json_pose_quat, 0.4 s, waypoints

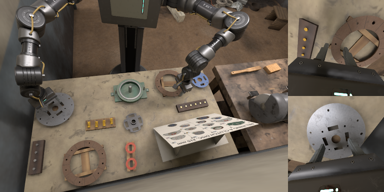R 659 -391 61, -1 0 -100, 74 -67 -1, 74. L 498 349 56, 0 -1 -100, -89 -45 0, 48. Base. Camera 976 64 878, -45 7 -89, -4 100 9
{"right": {"position": [0.659, -0.391, 0.061], "rotation": [0.002, -0.914, -0.406, 0.005], "gripper": 0.074}, "left": {"position": [0.498, 0.349, 0.056], "rotation": [0.003, 0.852, -0.524, 0.000], "gripper": 0.048}, "base": [0.000, 0.000, 0.000]}

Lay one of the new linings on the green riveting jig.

{"right": {"position": [0.661, -0.391, 0.056], "rotation": [0.000, -0.914, -0.406, 0.002]}, "left": {"position": [0.498, 0.348, 0.027], "rotation": [0.003, 0.850, -0.527, -0.001]}}
